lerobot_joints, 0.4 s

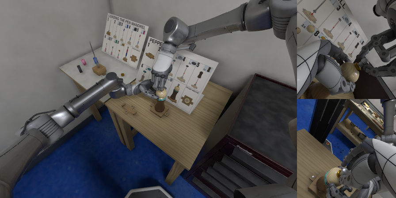R joints 100 48 -117 81 -26 72 59, 568 -118 198, 1 1 -100, -80 60 0, 22, tips 15 31 135, 25 70 136, 7 69 135, -11 44 71. L joints 47 26 -48 80 135 -46 6, 573 -115 143, -66 -75 -2, -75 66 0, 47, tips 13 -19 134, 26 -82 135, 7 -83 135, -11 -47 60. Torso joints 729. Base. Camera 134 -9 624, 64 -7 -76, -11 -99 0
{"right_j1.pos": 99.7, "right_j2.pos": 48.2, "right_j3.pos": -117.2, "right_j4.pos": 80.6, "right_j5.pos": -25.6, "right_j6.pos": 72.0, "right_j7.pos": 59.0, "right_grip.pos": 21, "right_thumb_x.pos": 15.4, "right_thumb_y.pos": 31.4, "right_thumb_z.pos": 134.7, "right_index_x.pos": 25.5, "right_index_y.pos": 69.8, "right_index_z.pos": 135.6, "right_middle_x.pos": 7.3, "right_middle_y.pos": 69.2, "right_middle_z.pos": 134.8, "right_ring_x.pos": -10.6, "right_ring_y.pos": 43.6, "right_ring_z.pos": 70.8, "left_j1.pos": 46.6, "left_j2.pos": 25.6, "left_j3.pos": -47.7, "left_j4.pos": 79.7, "left_j5.pos": 135.4, "left_j6.pos": -46.3, "left_j7.pos": 5.6, "left_grip.pos": 45, "left_thumb_x.pos": 13.4, "left_thumb_y.pos": -19.0, "left_thumb_z.pos": 133.8, "left_index_x.pos": 25.9, "left_index_y.pos": -81.9, "left_index_z.pos": 135.4, "left_middle_x.pos": 7.2, "left_middle_y.pos": -82.5, "left_middle_z.pos": 135.3, "left_ring_x.pos": -10.7, "left_ring_y.pos": -46.8, "left_ring_z.pos": 60.3, "t1.pos": 729.3, "forward.pos": 0.0, "left.pos": 0.0, "turn_left.pos": 0.0}

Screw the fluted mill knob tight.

{"right_j1.pos": 102.8, "right_j2.pos": 36.1, "right_j3.pos": -117.1, "right_j4.pos": 71.5, "right_j5.pos": -41.4, "right_j6.pos": 94.3, "right_j7.pos": 23.8, "right_grip.pos": 21, "right_thumb_x.pos": 15.0, "right_thumb_y.pos": 31.7, "right_thumb_z.pos": 134.7, "right_index_x.pos": 25.5, "right_index_y.pos": 69.4, "right_index_z.pos": 135.8, "right_middle_x.pos": 7.2, "right_middle_y.pos": 68.6, "right_middle_z.pos": 135.0, "right_ring_x.pos": -10.7, "right_ring_y.pos": 44.1, "right_ring_z.pos": 70.5, "left_j1.pos": 46.5, "left_j2.pos": 25.6, "left_j3.pos": -47.7, "left_j4.pos": 79.9, "left_j5.pos": 135.4, "left_j6.pos": -46.3, "left_j7.pos": 5.6, "left_grip.pos": 31, "left_thumb_x.pos": 15.4, "left_thumb_y.pos": -41.0, "left_thumb_z.pos": 129.8, "left_index_x.pos": 24.5, "left_index_y.pos": -70.5, "left_index_z.pos": 133.4, "left_middle_x.pos": 6.2, "left_middle_y.pos": -69.5, "left_middle_z.pos": 131.3, "left_ring_x.pos": -10.7, "left_ring_y.pos": -46.8, "left_ring_z.pos": 60.2, "t1.pos": 729.3, "forward.pos": -0.1, "left.pos": -0.1, "turn_left.pos": 0.0}
